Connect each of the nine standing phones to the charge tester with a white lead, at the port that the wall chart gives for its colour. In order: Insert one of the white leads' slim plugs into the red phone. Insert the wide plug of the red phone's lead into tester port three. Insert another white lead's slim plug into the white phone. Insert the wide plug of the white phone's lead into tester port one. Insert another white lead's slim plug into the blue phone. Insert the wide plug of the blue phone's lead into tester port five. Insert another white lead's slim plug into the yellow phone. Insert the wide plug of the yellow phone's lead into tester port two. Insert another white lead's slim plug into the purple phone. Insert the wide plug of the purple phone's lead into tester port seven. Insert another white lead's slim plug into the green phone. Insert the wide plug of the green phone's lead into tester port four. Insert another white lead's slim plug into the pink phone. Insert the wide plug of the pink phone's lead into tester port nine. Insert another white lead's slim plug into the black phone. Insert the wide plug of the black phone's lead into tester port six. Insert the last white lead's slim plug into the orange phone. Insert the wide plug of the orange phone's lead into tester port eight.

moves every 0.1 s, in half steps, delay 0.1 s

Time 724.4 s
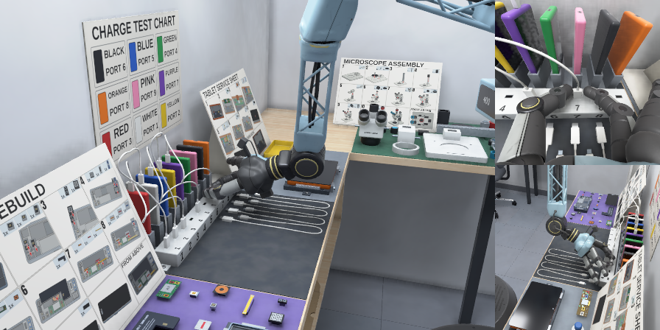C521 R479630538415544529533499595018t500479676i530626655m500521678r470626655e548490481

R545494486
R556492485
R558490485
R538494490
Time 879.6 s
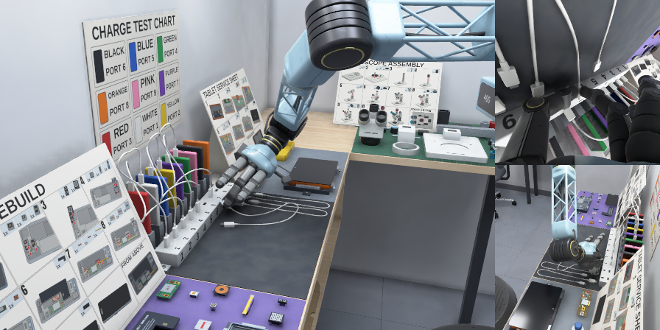C521 R489636532443564448504439420000t500490674i530610668m500513677r470612667e543523476

Ri500493504
Ri500494503r500496502
R500496500r500495503
R502490499i500497501r500494503
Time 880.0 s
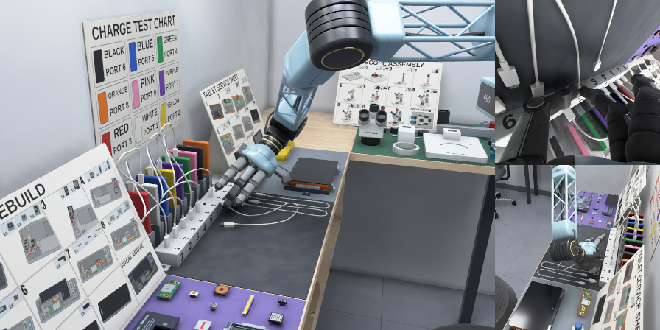C521 R489636532443564448504439420000t500490674i530601674m500513677r470606671e543523477

R503482498i500496501r500495503e502492492
R508474498e503486489
R511466496i500497501r500496502e504480486
R514458497r500498501
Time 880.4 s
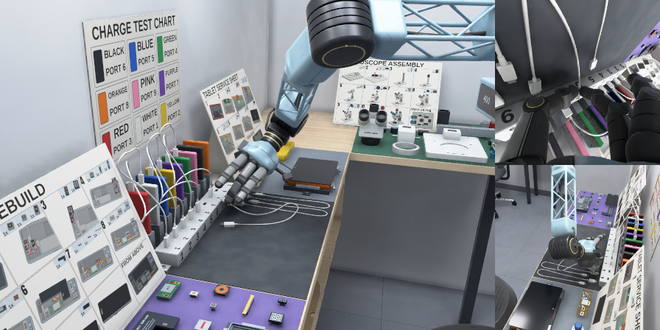C521 R490633532443564449504439420000t500490674i530596675m500513677r470601674e543521475

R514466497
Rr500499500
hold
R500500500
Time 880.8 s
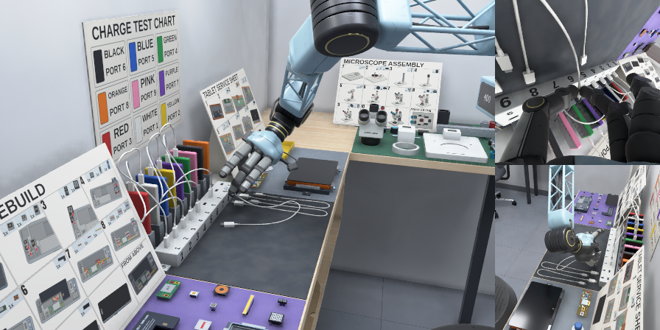C521 R493627531443564449504440420000t500490674i530595676m500513677r470598675e544516473

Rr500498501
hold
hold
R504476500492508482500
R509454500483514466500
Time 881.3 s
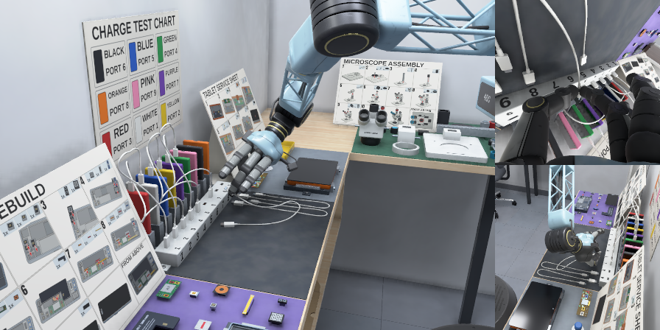C521 R493626531444565448502439421000t500490674i530595676m500513677r470596676e544516473

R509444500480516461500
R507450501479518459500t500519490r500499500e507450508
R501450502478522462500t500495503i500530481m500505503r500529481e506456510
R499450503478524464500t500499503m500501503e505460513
